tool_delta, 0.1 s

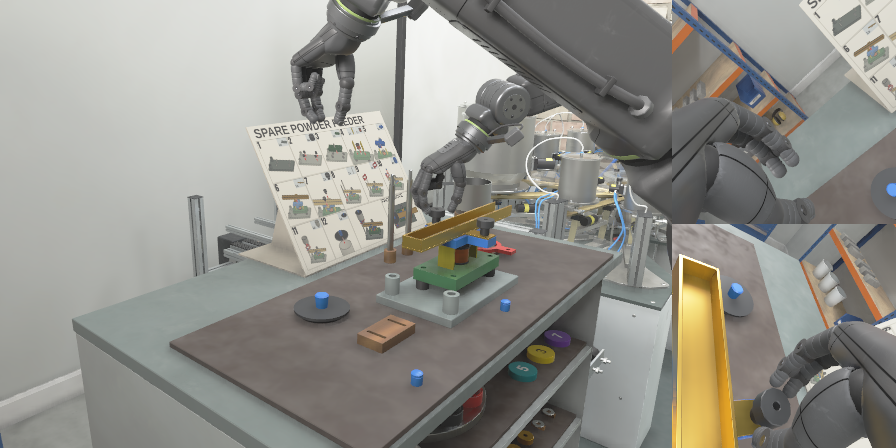R 175 249 929, -3 100 0, -99 -3 -12, 31, tips 12 17 104, 20 61 105, 6 61 105, -8 34 53, -18 32 49. L -11 76 746, 0 100 0, 75 0 -66, 25, tips 13 -21 105, 20 -58 105, 5 -58 105, -8 -34 56, -18 -33 50. Base. Camera 397, 0 29 96, 100 0 0

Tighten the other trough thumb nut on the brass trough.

R498501499498504438501t500500501i500500500m500500499r500500501l500500500 L501499500500500500501t500501500i501500501m500500500r500500500l500500500 B500500500
